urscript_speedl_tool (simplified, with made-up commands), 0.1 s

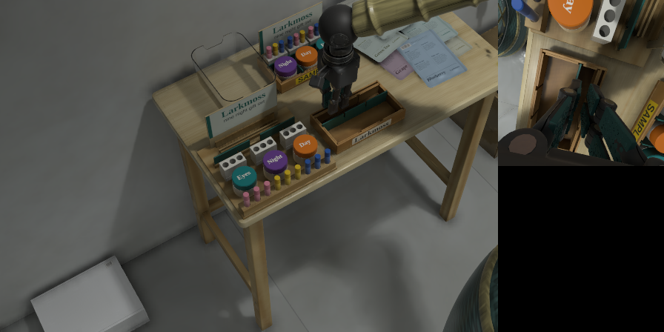R 117 1242 1057, 0 100 0, -51 0 86, 12. Camera 1324, -5 81 58, 100 6 0

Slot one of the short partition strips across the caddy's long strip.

speedl(in_tool([0.219, 0.061, -0.018, 0.00, 0.00, 0.00]), a=5)
rq_move(228)
